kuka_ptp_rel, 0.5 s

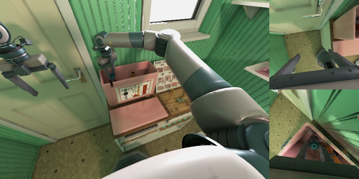R joints 96 15 -96 75 -83 86 -154, 694 -43 1024, 0 0 -100, 55 -83 0, 41. L joints 105 49 -89 110 -76 98 -118, 554 264 1134, 0 0 -100, 0 -100 0, 128. Torso joints 747. Base. Head -20 48. Camera 131 -25 1470, 63 -23 -75, -34 -94 0

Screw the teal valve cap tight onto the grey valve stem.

R: PTP_REL {A1 0.02, A2 -0.05, A3 0.05, A4 0.03, A5 0.00, A6 0.06, A7 0.09}
R: GRIP(1.5)
